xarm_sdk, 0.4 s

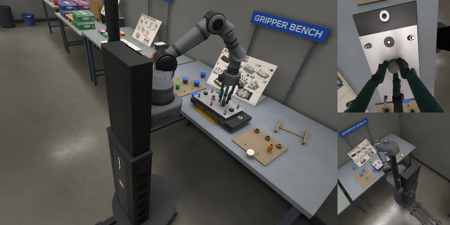R 532 -46 97, 0 0 -100, -85 -52 0, 35. Base. Camera -408 -629 748, 53 61 -59, 79 -60 8
arm.set_servo_cartesian([532.3, -45.9, 96.6, -179.9, 0.2, -58.6])
arm.set_gripper_position(230)
base.move(0.0, 0.0, 0.0)

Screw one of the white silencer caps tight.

arm.set_servo_cartesian([531.6, -45.3, 96.6, -180.3, 0.4, -111.2])
arm.set_gripper_position(182)
base.move(-0.2, 0.0, 0.0)
